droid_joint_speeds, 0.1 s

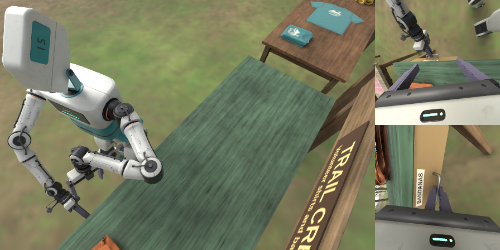R joints 73 -5 -137 53 33 12 -29, 512 164 704, 19 73 -65, -16 -63 -76, 10. L joints 96 58 -92 139 78 -82 -22, 372 175 962, 30 -9 -95, -92 25 -31, 126. Torso joints 364. Base. Camera 395 702 1965, -47 -20 -86, -41 91 2

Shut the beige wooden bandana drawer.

[0.08, 0.23, 0.12, 0.35, -0.06, -0.13, -0.14, 1.00, 0.03, -0.05, 0.01, 0.04, 0.01, -0.04, 0.08, 0.02, 0.000, 0.000, 0.000, 0.00]
